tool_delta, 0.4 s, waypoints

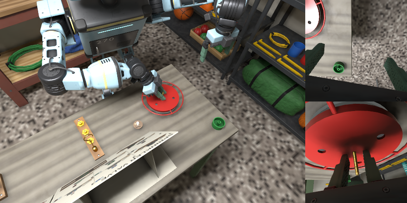R 61 786 568, 58 81 -7, 13 -1 99, 26. L 269 593 639, 0 100 0, 92 0 39, 110. Base. Camera 833, 1 83 56, 100 -1 0

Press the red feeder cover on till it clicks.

R477500468499502500500 L499500500 B500500500
